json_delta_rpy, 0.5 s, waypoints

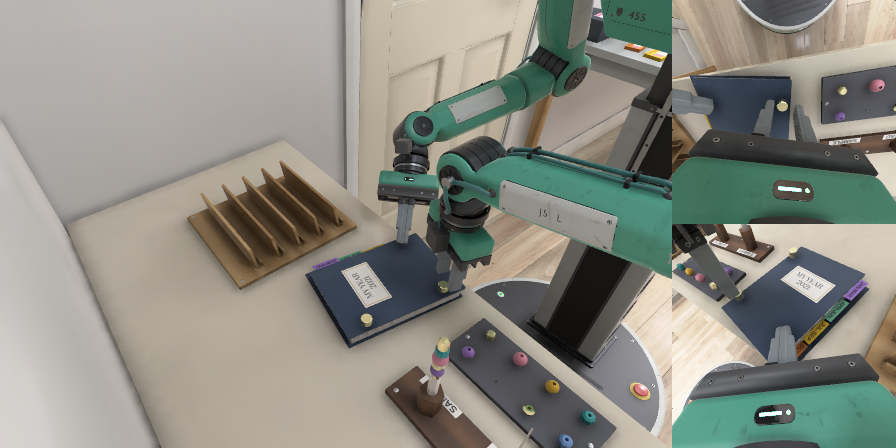R 386 -232 40, 65 52 -56, 62 -78 0, 0. L 412 -106 65, 0 0 -100, 39 92 0, 29. Base. Camera 851 152 617, -46 -58 -67, -77 64 -2

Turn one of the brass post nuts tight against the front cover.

{"right": {"position": {"x": -0.4, "y": 0.3, "z": -3.8}, "rotation": {"roll": -0.3, "pitch": 0.5, "yaw": 0.1}}, "left": {"position": {"x": -0.2, "y": 0.3, "z": -0.8}, "rotation": {"roll": 0.2, "pitch": 0.2, "yaw": 62.8}}, "base": {"forward": 0.0, "left": 0.1, "turn_left": 0.0}}
